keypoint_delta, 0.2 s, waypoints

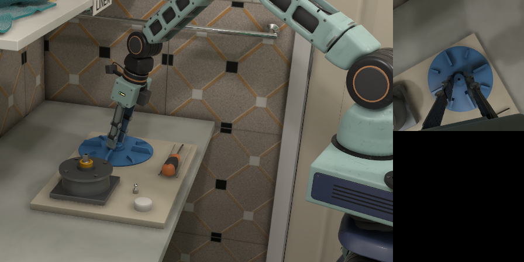R -166 697 1604, -24 96 10, 39 0 92, 31. Base. Camera 752, 3 38 92, 100 -7 0

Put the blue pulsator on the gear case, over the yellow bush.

R500489500512500528488500472 B500500500
